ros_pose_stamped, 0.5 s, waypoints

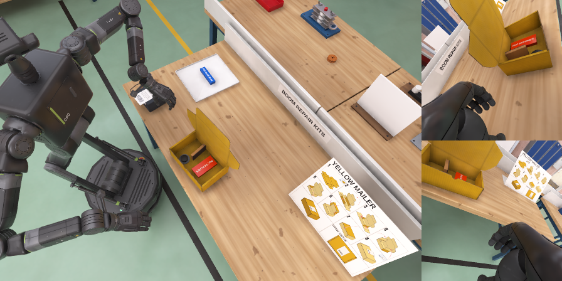R 414 -312 938, 0 4 -100, 90 43 2, 54, tips 15 13 124, 21 81 125, 4 82 126, -13 82 122, -27 84 109. L 332 259 935, 0 0 -100, -100 5 0, 51, tips 15 -14 124, 21 -79 126, 4 -80 125, -13 -80 122, -27 -82 109. Base. Camera 743 -450 2060, -10 45 -89, 97 25 1
right_pose: {position: {x: 0.4136, y: -0.3117, z: 0.9379}, orientation: {x: -0.534, y: -0.846, z: -0.016, w: 0.009}}
right_gripper: {position: 0.0538}
right_thumb: {thumb_x: 0.0148, thumb_y: 0.0126, thumb_z: 0.1240}
right_index: {index_x: 0.0211, index_y: 0.0811, index_z: 0.1253}
right_middle: {middle_x: 0.0039, middle_y: 0.0817, middle_z: 0.1256}
right_ring: {ring_x: -0.0125, ring_y: 0.0820, ring_z: 0.1218}
right_little: {little_x: -0.0274, little_y: 0.0836, little_z: 0.1093}
left_pose: {position: {x: 0.3322, y: 0.2592, z: 0.9354}, orientation: {x: -0.688, y: 0.726, z: -0.001, w: 0.001}}
left_gripper: {position: 0.0505}
left_thumb: {thumb_x: 0.0147, thumb_y: -0.0140, thumb_z: 0.1241}
left_index: {index_x: 0.0211, index_y: -0.0794, index_z: 0.1255}
left_middle: {middle_x: 0.0043, middle_y: -0.0797, middle_z: 0.1255}
left_ring: {ring_x: -0.0127, ring_y: -0.0801, ring_z: 0.1216}
left_little: {little_x: -0.0270, little_y: -0.0821, little_z: 0.1089}
base: {forward: 0.0000, left: 0.0000, turn_left: 0.000}

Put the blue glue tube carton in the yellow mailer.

right_pose: {position: {x: 0.4136, y: -0.3118, z: 0.9379}, orientation: {x: -0.534, y: -0.846, z: -0.016, w: 0.007}}
right_gripper: {position: 0.0542}
right_thumb: {thumb_x: 0.0146, thumb_y: 0.0126, thumb_z: 0.1239}
right_index: {index_x: 0.0212, index_y: 0.0820, index_z: 0.1253}
right_middle: {middle_x: 0.0040, middle_y: 0.0818, middle_z: 0.1254}
right_ring: {ring_x: -0.0126, ring_y: 0.0819, ring_z: 0.1218}
right_little: {little_x: -0.0271, little_y: 0.0845, little_z: 0.1093}
left_pose: {position: {x: 0.3756, y: 0.3899, z: 0.9346}, orientation: {x: -0.791, y: 0.611, z: 0.001, w: -0.001}}
left_gripper: {position: 0.0508}
left_thumb: {thumb_x: 0.0146, thumb_y: -0.0139, thumb_z: 0.1241}
left_index: {index_x: 0.0212, index_y: -0.0798, index_z: 0.1255}
left_middle: {middle_x: 0.0043, middle_y: -0.0796, middle_z: 0.1255}
left_ring: {ring_x: -0.0127, ring_y: -0.0805, ring_z: 0.1217}
left_little: {little_x: -0.0269, little_y: -0.0821, little_z: 0.1089}
base: {forward: -0.0001, left: 0.0003, turn_left: 0.000}
